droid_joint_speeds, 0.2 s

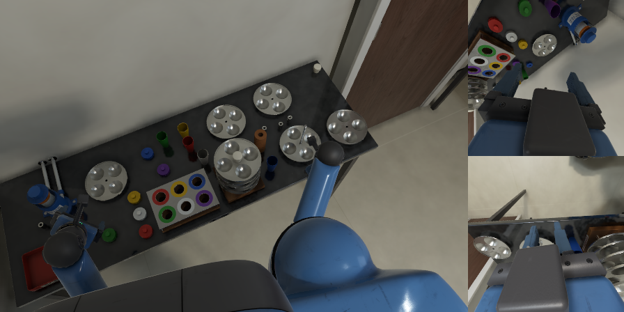R joints 49 5 104 1 -105 129, 341 -515 126, 6 -5 -100, -4 100 -5, 33. L joints -6 4 136 -3 -104 131, 501 183 312, 58 -1 -82, 66 60 46, 94. Torso joints 832. Base. Camera 71 -90 1234, 39 -18 -90, -47 -88 -3

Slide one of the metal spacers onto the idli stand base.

[-0.01, 0.01, -0.01, 0.00, 0.00, 0.01, 0.64, 0.37, -0.47, 0.40, 0.19, 0.37, -0.04, 0.00, 0.000, 0.000, 0.000, 0.00]
